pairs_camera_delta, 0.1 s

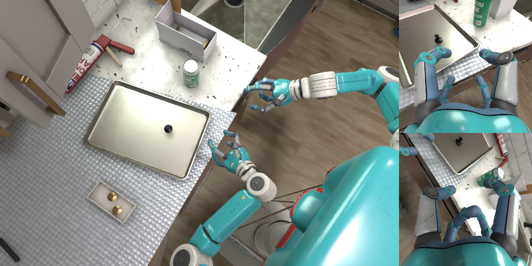R 176 -115 1002, -80 9 59, 13 -94 31, 50, tips 0 -32 123, 48 0 123, 0 31 124, 17 0 84. L 68 34 1010, -49 -55 67, 41 -83 -38, 68, tips 0 41 123, 41 0 123, 0 -41 124, -41 0 123. Camera 1063, 1 -31 -95

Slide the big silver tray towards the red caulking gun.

done
